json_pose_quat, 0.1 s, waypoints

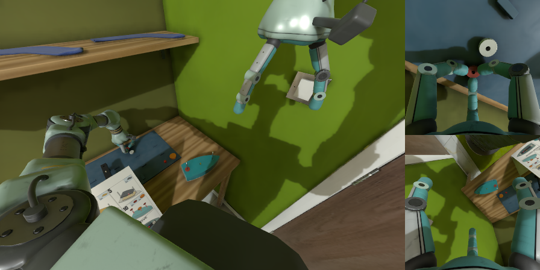R 383 25 537, 0 0 -100, 0 100 0, 142, tips 0 -82 147, 71 41 147, -71 41 147. L 396 695 13, 0 0 -100, -73 -69 0, 19, tips 0 19 132, 15 -8 132, -15 -9 132. Base. Camera 100 39 667, 65 30 -70, 42 -91 0
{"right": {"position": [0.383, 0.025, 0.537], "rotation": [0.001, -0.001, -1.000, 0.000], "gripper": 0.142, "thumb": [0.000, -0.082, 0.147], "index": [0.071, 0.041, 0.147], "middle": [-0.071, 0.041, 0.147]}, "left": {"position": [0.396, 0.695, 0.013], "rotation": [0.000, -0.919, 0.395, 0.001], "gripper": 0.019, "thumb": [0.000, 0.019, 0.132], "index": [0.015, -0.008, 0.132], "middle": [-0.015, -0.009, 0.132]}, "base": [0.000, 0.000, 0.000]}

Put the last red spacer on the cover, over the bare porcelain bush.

{"right": {"position": [0.382, 0.024, 0.537], "rotation": [0.000, -0.001, -1.000, 0.000]}, "left": {"position": [0.396, 0.695, 0.029], "gripper": 0.005, "thumb": [0.000, 0.016, 0.131], "index": [0.011, -0.006, 0.129], "middle": [-0.010, -0.006, 0.129]}}
